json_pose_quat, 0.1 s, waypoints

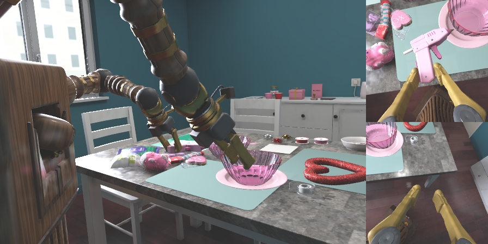R 529 -31 976, 59 24 -77, 38 -93 0, 30. L 404 378 907, 36 33 -87, 75 -66 7, 30. Camera 368 -593 1152, 8 98 -16, 99 -9 -5
{"right": {"position": [0.529, -0.031, 0.976], "rotation": [0.066, -0.923, -0.180, -0.333], "gripper": 0.030}, "left": {"position": [0.404, 0.378, 0.907], "rotation": [0.075, -0.878, -0.408, -0.241], "gripper": 0.030}}

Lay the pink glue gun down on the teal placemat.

{"right": {"position": [0.530, -0.031, 0.976], "rotation": [0.069, -0.923, -0.176, -0.334]}, "left": {"position": [0.387, 0.398, 0.849], "rotation": [0.099, -0.886, -0.359, -0.277], "gripper": 0.000}}
